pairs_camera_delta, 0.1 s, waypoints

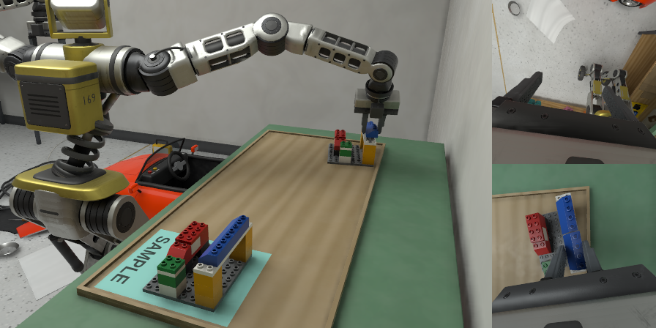R 354 -101 1184, 9 66 75, 98 8 -18, 31. L -685 -372 1471, 0 93 37, 94 13 -32, 110. Base. Camera 1272, 0 -93 -37

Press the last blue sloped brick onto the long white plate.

R: position x=+0 y=+1 z=+0 rotation rx=+0.0 ry=+0.2 rz=+0.0 grip=-10 | L: position x=+0 y=+0 z=+0 | base forward=+0 left=+0 turn_left=+0.0
